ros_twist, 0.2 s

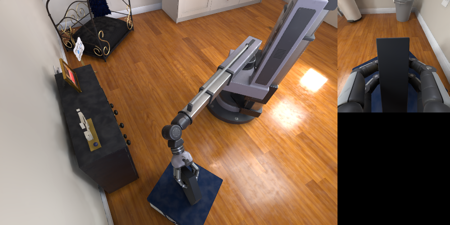R 208 890 370, -55 55 -63, 71 70 0, 27, tips 18 -21 146, 18 22 146, -18 22 146, -18 -21 146. Camera 254 1135 1225, 16 -56 -82, -95 -31 3

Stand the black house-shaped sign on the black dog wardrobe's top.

twist: {linear: {x: -0.001, y: 0.002, z: 0.033}, angular: {x: 0.00, y: 0.00, z: 0.00}}
gripper: {position: 0.012}
thumb: {thumb_x: 0.000, thumb_y: 0.000, thumb_z: 0.000}
index: {index_x: 0.000, index_y: 0.000, index_z: 0.000}
middle: {middle_x: 0.000, middle_y: 0.000, middle_z: 0.000}
ring: {ring_x: 0.000, ring_y: 0.000, ring_z: 0.000}
